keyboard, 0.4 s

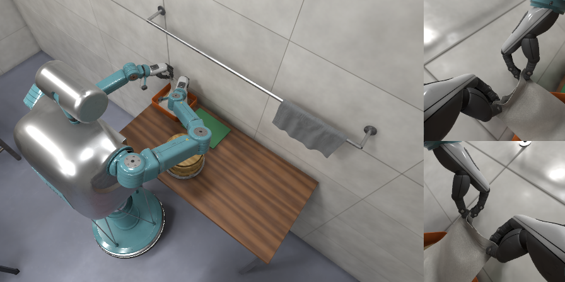R -75 1203 1022, 13 85 51, 21 -53 83, 0, tips 16 41 123, 22 53 125, 4 50 124. L -158 1198 1084, 46 85 26, -74 52 -42, 0, tips 15 -42 123, 21 -55 125, 4 -54 123. Base. Camera 1372, 5 87 50, 100 -6 0

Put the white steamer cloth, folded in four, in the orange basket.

R> d9 f26 w12 k1 q1 j1 L> d10 f26 w13 k1 e1 j1
